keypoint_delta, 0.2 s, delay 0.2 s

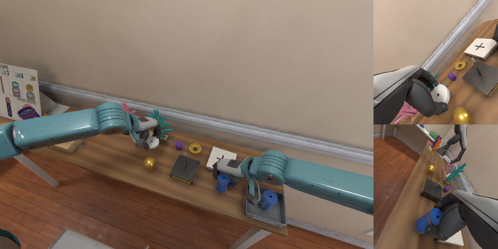R 135 570 275, 0 100 0, -73 0 68, 33, tips 15 23 124, 21 71 125, 4 70 125. L -134 485 392, 0 100 0, -47 0 -88, 43, tips 16 -18 124, 22 -76 125, 4 -77 125. Base. Camera 1422, 0 71 70, 100 0 0

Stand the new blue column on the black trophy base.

R461429521487501509513501493t504536486i499475492m501487496 L500500500507500513493500487t503462487i498527492m501514496 B500500500
